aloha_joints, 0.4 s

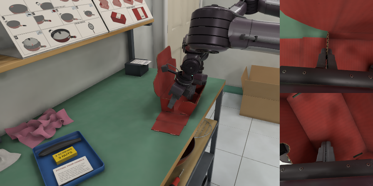R joints 102 24 -122 93 -47 11 87, 509 -45 17, 6 26 -96, 96 -27 -1, 0. L joints 101 28 -115 101 -64 -15 166, 539 107 43, 37 3 -93, 7 -100 0, 3. Torso joints 715. Base. Camera 207 863 512, 49 -75 -44, -85 -52 -5
[1.766, 0.484, -2.004, 1.757, -1.111, -0.261, 2.889, 0.03, 1.785, 0.426, -2.128, 1.632, -0.823, 0.200, 1.520, 0.00, 0.715, 0.000, 0.000, 0.000]

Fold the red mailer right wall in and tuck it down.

[1.754, 0.482, -2.007, 1.744, -1.101, -0.243, 2.868, 0.04, 1.765, 0.418, -2.138, 1.613, -0.810, 0.190, 1.516, 0.05, 0.714, 0.000, 0.000, 0.000]
